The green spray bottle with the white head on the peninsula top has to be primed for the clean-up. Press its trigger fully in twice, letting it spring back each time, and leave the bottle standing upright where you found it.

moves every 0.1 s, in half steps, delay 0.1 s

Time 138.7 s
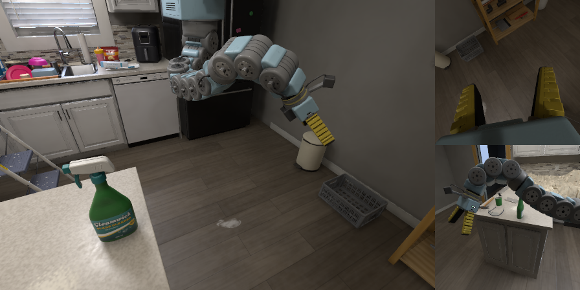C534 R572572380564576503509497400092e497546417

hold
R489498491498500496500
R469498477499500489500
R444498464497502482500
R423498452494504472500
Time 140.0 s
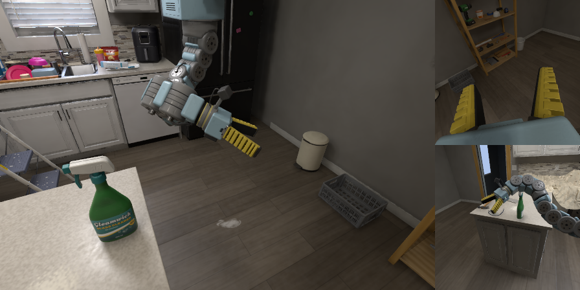C534 R526570364590541484488487402092e465575421

R395500512499520486500
R395500514500522487500
R394502516500522487500
R395506520500524490500
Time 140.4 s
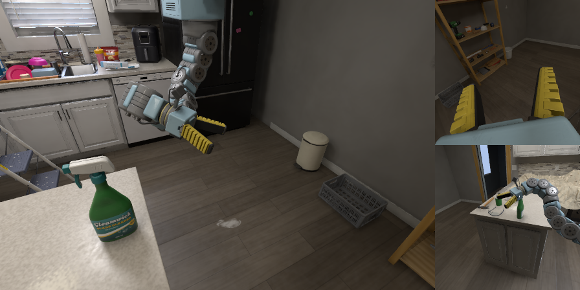C534 R499570367589529466468488406092e455585430

R394506519502526494500
R395508517502526494500e421546536
R393508513502528494500e409544541
R393510510504528495500e412532547
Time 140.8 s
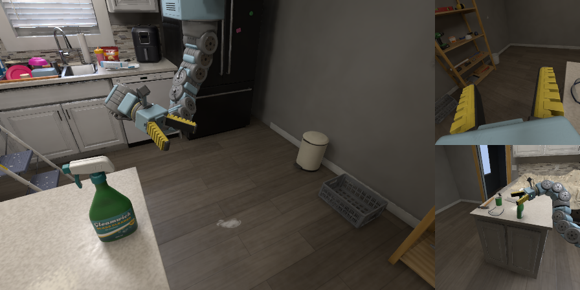C534 R474571371582524448449491415092e442595438

R392512505504530495500e417524551
R392514499504532495500e427520551
R394516490504532495500
R396520479504532498500
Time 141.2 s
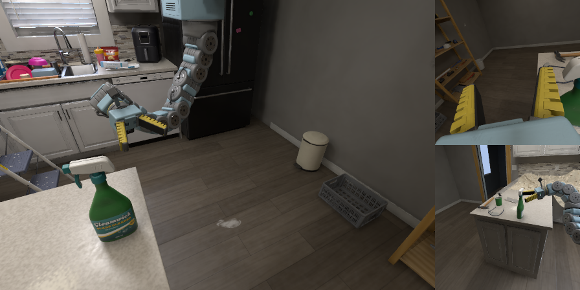C534 R450574371569524431430496429092e423601449

R396522469504532498500
R401524460504532498500
R415524456503528500500
R435520457501524498500
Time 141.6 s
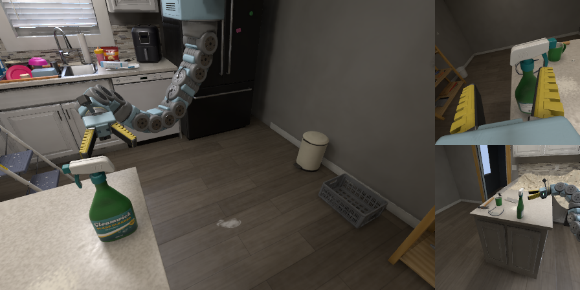C534 R428579364552525418416499446092e415601454

R456516466501518498500
R471512476500512500500
R486506486502506501500
hold
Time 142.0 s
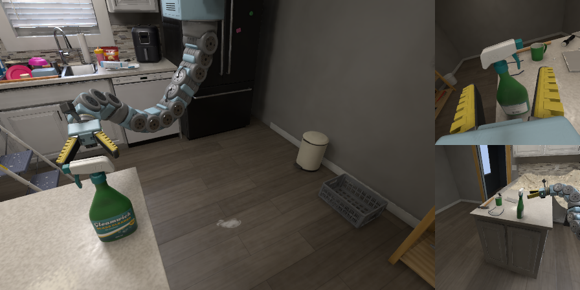C534 R418582358543526413410500455092e413601453

R501500498500502500500
R501502498
hold
hold
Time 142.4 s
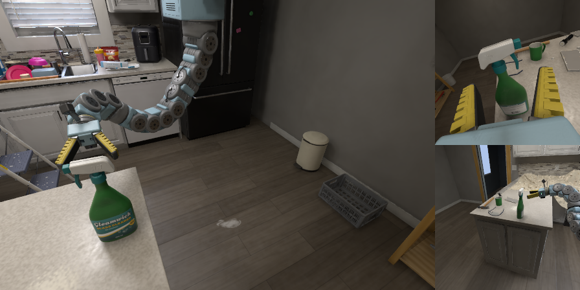C534 R418582357542526413410500456092e413601452

R509506489
R520514475500502500500
R529518459
R531520450500502500500
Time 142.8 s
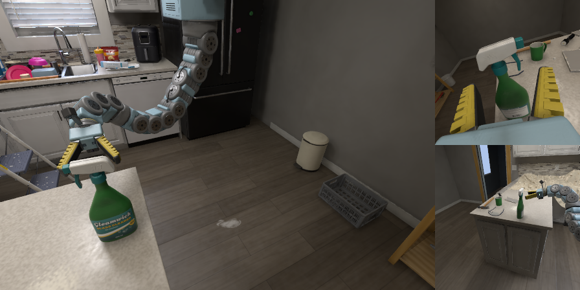C534 R421584353542526413410500457092e415602451

R527516452
R521512463
R513508472
R508504481
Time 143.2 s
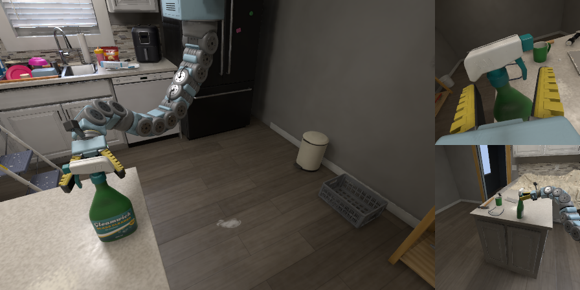C534 R426588344542526413410500457092e421602444

R504502493
hold
hold
hold
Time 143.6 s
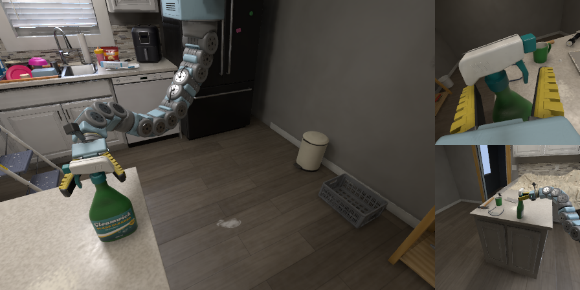C534 R427589342541526413409500457092e422602442

R503500500500500500460
R504500501500500500460
R504500501500500500460
R503500503500500500460
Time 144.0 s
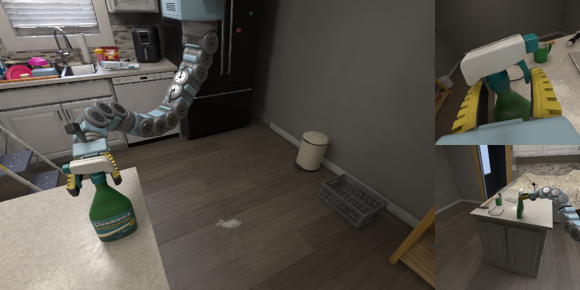C534 R428588342541526412409500458064e422602442

R503500503500500500490
R502498501499500502490
R504498501499500502490
R503498500500500500490
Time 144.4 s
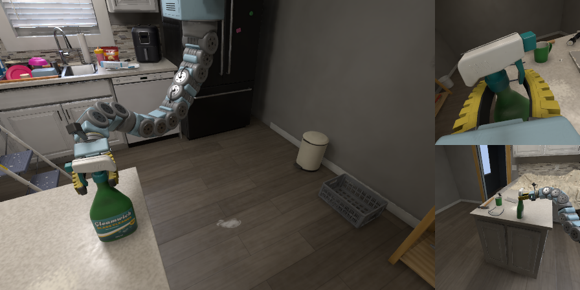C534 R429589343541526413409500458048e423602443

R498498499500500500490
R498498499499500502490
R500498500499500502490
R500498500499500502490
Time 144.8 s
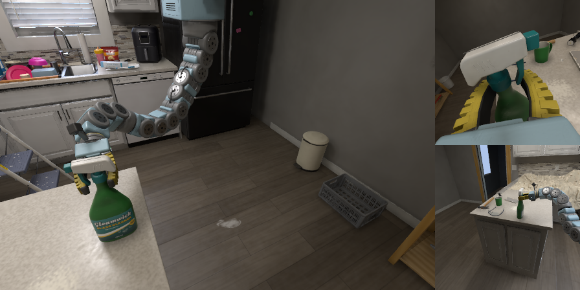C534 R429589342541526412409501458043e423603443

R500498500499500502490
hold
hold
hold
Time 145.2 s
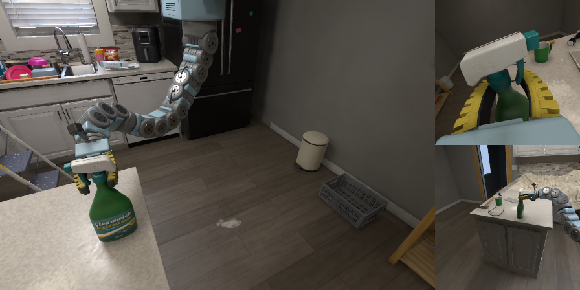C534 R429589342541525412409500458043e423603443

hold
R498496499
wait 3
R494496498502500501540
R488496495500500500540
R493496496500500500540
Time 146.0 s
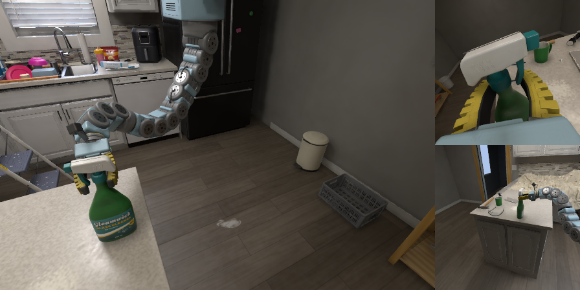C534 R428589342541526412409500458049e423602443

R500502500500500500526
hold
hold
hold
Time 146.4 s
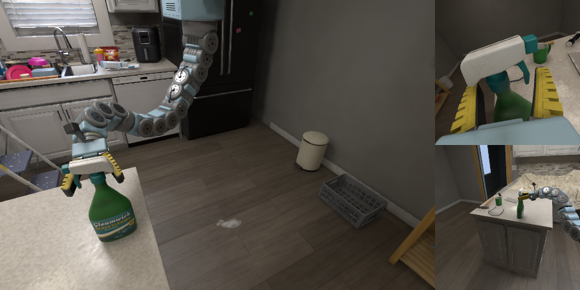C534 R427588342541525412409500458085e422602442

R500500500
hold
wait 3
R500502500
hold
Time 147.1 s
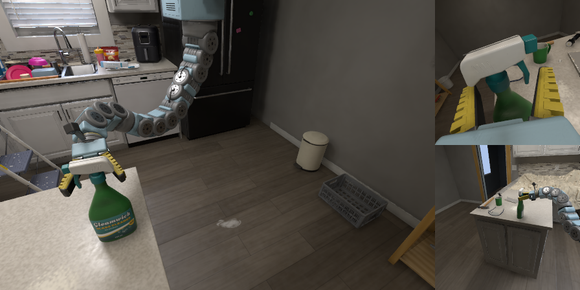C534 R427588342541525412409500458092e422602442

hold
hold
R502500501500500500460
R504500501500500500460
R506500502500500500460
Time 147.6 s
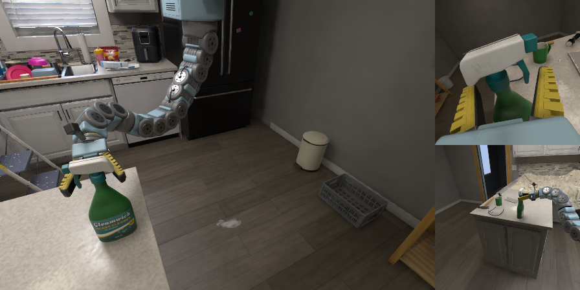C534 R427589342541525412409500458088e422602443

R504500501500500500460
R503500503500500500490
R502498501500500503490
R503498503500500503490
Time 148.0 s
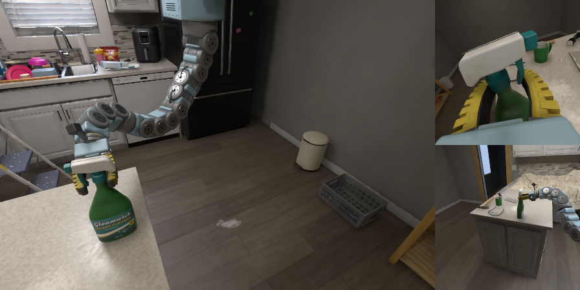C534 R428589342541526412409501458051e423603443

R500498500499500502490
R498498499500500500490
R498498499500500500490
R500498500499498502490
